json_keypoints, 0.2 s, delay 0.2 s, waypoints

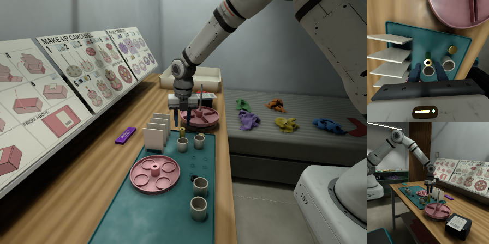R 507 -361 106, 0 0 -100, -98 -18 0, 36. Camera 469 288 483, 5 -87 -50, -100 -7 2
{"arm": {"points": [507.2, -361.3, 225.9, 534.9, -356.2, 105.9, 479.3, -366.1, 105.9]}}

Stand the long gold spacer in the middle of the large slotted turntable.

{"arm": {"points": [506.4, -361.0, 221.3, 534.4, -356.2, 101.4, 478.8, -365.8, 101.3]}}
